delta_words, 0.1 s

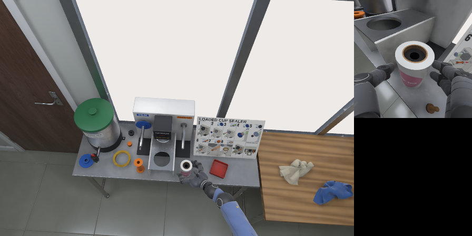R 100 1480 488, -49 58 65, 80 0 60, 90, tips 0 -57 176, 15 56 178, -15 55 178. Base. Camera 1550, 2 86 50, 100 -3 0

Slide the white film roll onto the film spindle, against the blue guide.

R left 2 down 3 away 2 tipaway 0 open 1t500500500i500500500m500501500 B500500500
